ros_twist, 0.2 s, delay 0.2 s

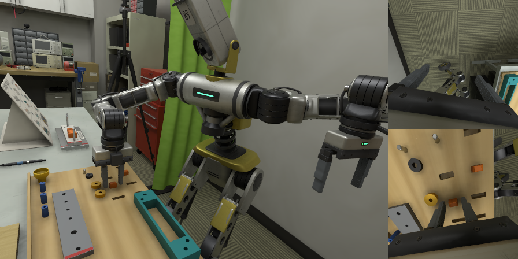R 401 -107 37, 0 0 -100, -97 26 0, 37. L 169 450 206, 0 0 -100, 86 -51 0, 110. Base. Camera 743 481 441, -74 -60 -30, -65 75 11

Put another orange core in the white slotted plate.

right_twist: {linear: {x: 0.000, y: 0.000, z: 0.000}, angular: {x: 0.00, y: 0.00, z: 0.00}}
right_gripper: {position: 0.037}
left_twist: {linear: {x: 0.000, y: 0.000, z: 0.000}, angular: {x: 0.00, y: 0.00, z: 0.00}}
left_gripper: {position: 0.110}
cmd_vel: {linear: {x: 0.000, y: 0.000}, angular: {z: 0.00}}
